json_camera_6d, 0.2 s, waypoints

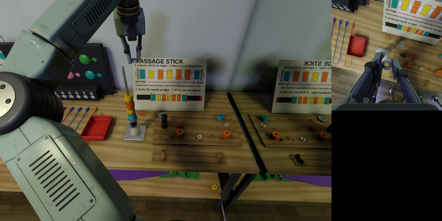R -114 -196 560, -8 51 85, 98 -13 17, 20. Base. Head 11 42. Camera 624, 0 -75 -67
{"arm": {"position": [-0.114, -0.196, 0.560], "rotation": [-0.195, -0.848, 0.494, 0.978, -0.128, 0.166], "gripper": 0.020}, "base": [0.000, 0.000, 0.000], "head": [0.201, 0.728]}

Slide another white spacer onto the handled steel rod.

{"arm": {"position": [-0.146, -0.199, 0.545], "rotation": [-0.196, -0.847, 0.493, 0.977, -0.127, 0.170], "gripper": 0.014}, "base": [0.000, 0.000, 0.000], "head": [0.199, 0.728]}
